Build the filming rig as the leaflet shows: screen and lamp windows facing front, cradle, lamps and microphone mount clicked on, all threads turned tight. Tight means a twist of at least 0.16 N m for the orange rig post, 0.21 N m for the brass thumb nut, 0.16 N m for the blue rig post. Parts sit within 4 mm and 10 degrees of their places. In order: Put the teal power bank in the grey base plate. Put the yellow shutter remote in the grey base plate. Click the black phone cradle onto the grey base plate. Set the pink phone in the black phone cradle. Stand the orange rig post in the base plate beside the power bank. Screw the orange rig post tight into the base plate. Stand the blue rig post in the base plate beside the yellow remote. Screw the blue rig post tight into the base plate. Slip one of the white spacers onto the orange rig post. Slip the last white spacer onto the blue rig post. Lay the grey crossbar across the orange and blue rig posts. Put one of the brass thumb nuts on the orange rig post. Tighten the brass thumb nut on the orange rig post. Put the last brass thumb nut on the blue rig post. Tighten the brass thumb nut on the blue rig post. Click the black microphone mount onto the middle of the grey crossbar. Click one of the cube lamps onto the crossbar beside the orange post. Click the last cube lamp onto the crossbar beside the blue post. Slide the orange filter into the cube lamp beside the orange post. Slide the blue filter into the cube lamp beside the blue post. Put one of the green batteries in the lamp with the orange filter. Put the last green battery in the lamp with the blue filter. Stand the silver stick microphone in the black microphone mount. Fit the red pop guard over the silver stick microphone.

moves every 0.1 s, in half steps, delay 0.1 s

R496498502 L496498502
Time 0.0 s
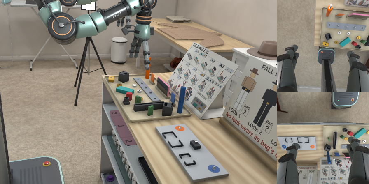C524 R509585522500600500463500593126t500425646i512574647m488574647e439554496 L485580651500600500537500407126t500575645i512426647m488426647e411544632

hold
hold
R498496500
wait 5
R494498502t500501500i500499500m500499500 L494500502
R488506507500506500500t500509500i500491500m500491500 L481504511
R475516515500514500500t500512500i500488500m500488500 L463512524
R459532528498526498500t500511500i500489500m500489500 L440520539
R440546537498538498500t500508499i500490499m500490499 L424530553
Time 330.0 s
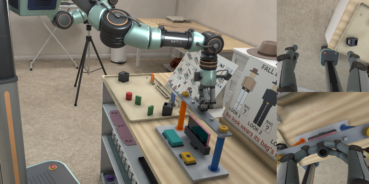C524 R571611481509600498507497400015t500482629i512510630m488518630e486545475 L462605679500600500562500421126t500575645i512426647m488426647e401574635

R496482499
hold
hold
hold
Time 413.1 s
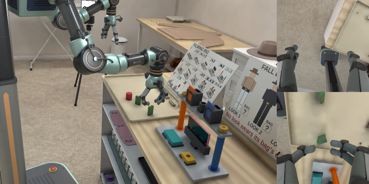C524 R528644542500600500585500553034t500474630i512525631m488525630e462582496 L464605674500600500561500421126t500575645i512426647m488426647e403574630

R496512499
R493528498
R493534498
R496528499
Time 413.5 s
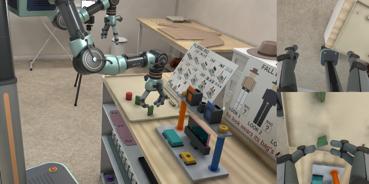C524 R528650541500600500585500553034t500474630i512525631m488525630e461583497 L464605674500600500561500421126t500575645i512426647m488426647e403574630

R498516499
hold
R498498501
Rt500505500i500496500m500496500
Rt500506500i500495500m500495500
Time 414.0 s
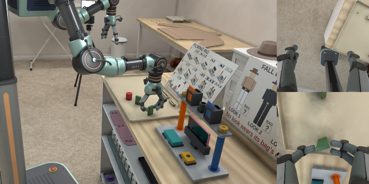C524 R528651541500600500585500553034t500474630i512525631m488525630e461583498 L464605674500600500561500421126t500575645i512426647m488426647e403574630

Ri500495500
Rt500503500i500495500m500495500
Ri500495500m500495500
Rt500497500i500500499m500495500
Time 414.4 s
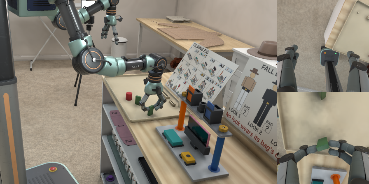C524 R528651541500600500585500553024t500479630i512520631m488519630e461583498 L464605674500600500561500421126t500575645i512426647m488426647e403574630

Ri500501499m500495500
Rm500495500
Rm500495500
Rm500495500
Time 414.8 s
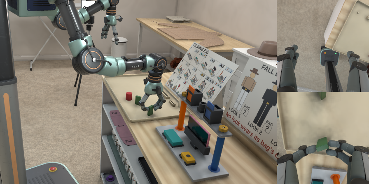C524 R528651541500600500585500553024t500476630i512521630m488513630e461583498 L464605674500600500561500421126t500575645i512426647m488426647e403574630

Rm500495500
Rm500495500
Rm500495500
Rt500503500m500500499
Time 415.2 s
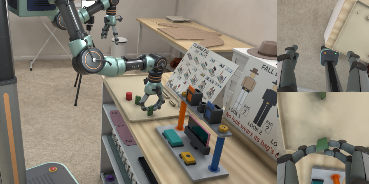C524 R528651541500600500585500553021t500476630i512521630m488507631e461583498 L464605674500600500561500421126t500575645i512426647m488426647e403574630

Rt500506499i500497500m500499499
Rt500506499m500498500
Rt500502500i500498500m500497501
Rt500503499i500498499m500499500
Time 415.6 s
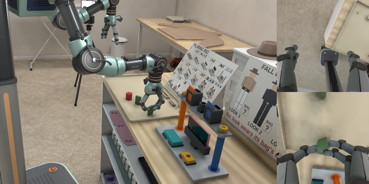C524 R528651541500600500585500553016t500480630i512520631m488506630e461583498 L464605674500600500561500421126t500575645i512426647m488426647e403574630

Rt500505498i500496498m500499498
Rt500507496i500494497m500498497
Rt500506497
Rt500507497i500492497m500497499
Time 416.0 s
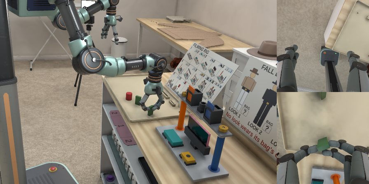C524 R528651541500600500585500553014t500481629i512521631m488504628e461583498 L464605674500600500561500421126t500575645i512426647m488426647e403574630

hold
hold
hold
R498486501
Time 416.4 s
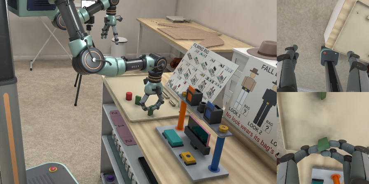C524 R528651541500600500585500553013t500481629i512521631m488501628e461583498 L464605674500600500561500421126t500575645i512426647m488426647e403574630

R500468500
R503446497500498500500
R508426492500494500500
R519408486500486500500t500507497i500490496m500499500
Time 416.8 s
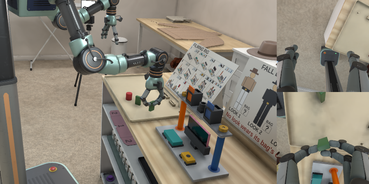C524 R529641541500600500584499554012t500482630i512521631m488501628e463581495 L464605674500600500561500421126t500575645i512426647m488426647e403574630

R533398478500480500500
R549394468500470500500
R561398458498462501500
R569406450498456501500
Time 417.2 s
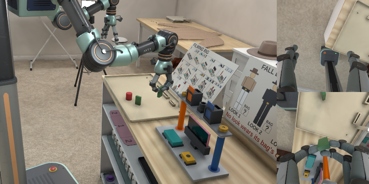C524 R539619534501600500570500571012t500482630i512521631m488501628e475571487 L464605674500600500561500421126t500575645i512426647m488426647e403574630

R571410443500452500500
R571410434500448500500
R565416428500448500500
R558418419500448500500
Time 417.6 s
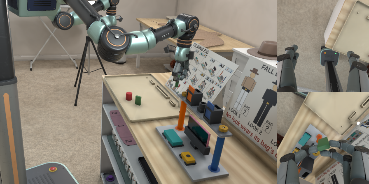C524 R555600520500600500539500592012t500482630i512521631m488501628e486557482 L464605674500600500561500421126t500575645i512426647m488426647e403574630

R551424415500448500500
R541452422499454498500
R534480430498460499500
R523504448498468501500
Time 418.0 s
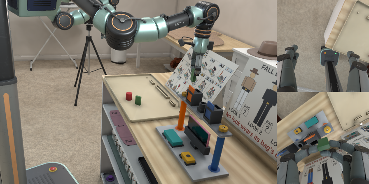C524 R565590503500600500506500600012t500482630i512521631m488500628e491547477 L464605674500600500561500421126t500575645i512426647m488426647e403574630

R516514462500476500500
R509520479499488498500
R500520492499496498500
hold
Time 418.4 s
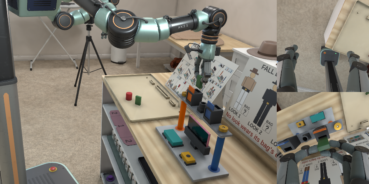C524 R568594498500600500495500600012t500482630i512521631m488500628e491547477 L464605674500600500561500421126t500575645i512426647m488426647e403574630

hold
R496498501
hold
hold
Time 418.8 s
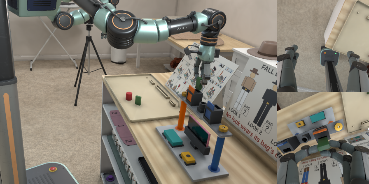C524 R568595498500600500495500600012t500482630i512521631m488500628e491547477 L464605674500600500561500421126t500575645i512426647m488426647e403574630

hold
hold
R494494500
hold
hold
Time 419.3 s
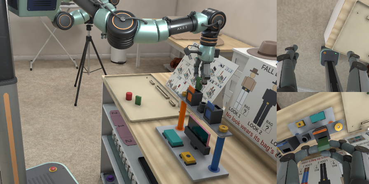C524 R568595498500600500495500600012t500482630i512521631m488500628e491547477 L464605674500600500561500421126t500575645i512426647m488426647e403574630

R496498501
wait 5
R498498499
R499500496502502501500
R497502497505502503500
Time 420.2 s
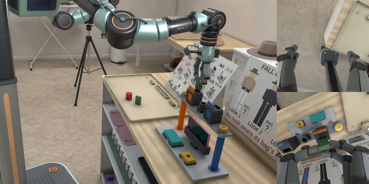C524 R568595498500600501495499600012t500482630i512521631m488500628e491547477 L464605674500600500561500421126t500575645i512426647m488426647e403574630

hold
R496502499
R496504499
R496508501
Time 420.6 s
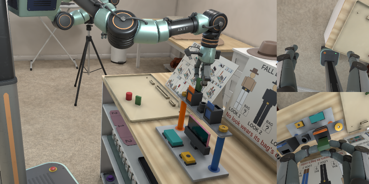C524 R568596497499600503496497600012t500482630i512521631m488500628e491547477 L464605674500600500561500421126t500575645i512426647m488426647e403574630

R496508501
R496506501
R496506499
R496508499
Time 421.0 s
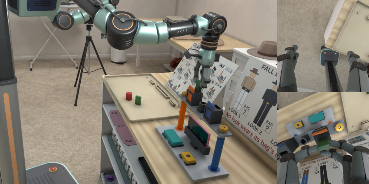C524 R568599497499600503496497600012t500482630i512521631m488500628e491548478 L464605674500600500561500421126t500575645i512426647m488426647e403574630

R496508499
R496506501
R496506501
R496508501
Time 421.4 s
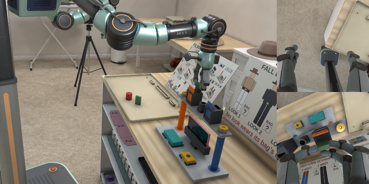C524 R568601497499600503496497600012t500482630i512521631m488500628e491549478 L464605674500600500561500421126t500575645i512426647m488426647e403574630

R496508499
R496508499
R496506499
R496504501
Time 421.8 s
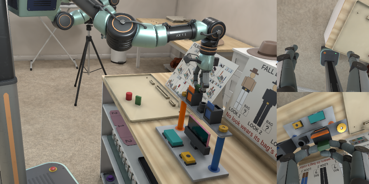C524 R568603497499600503496497600012t500482630i512521631m488500628e491550479 L464605674500600500561500421126t500575645i512426647m488426647e403574630

hold
hold
Rt500506498i500489495
hold
Rt500503499i500494498
